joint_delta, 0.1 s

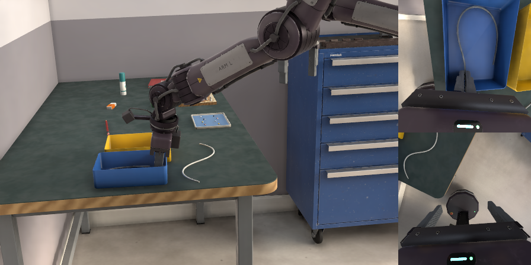R joints 4 -5 -19 103 -12 -109 30, 438 -67 235, 0 0 -100, 0 -100 0, 110. L joints 28 0 11 39 7 -52 32, 601 283 25, 24 3 -97, 73 -66 16, 2. Torso joints 945. Camera -375 988 505, 72 -62 -30, -66 -75 -4

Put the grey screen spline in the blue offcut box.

L501500500499500501500512
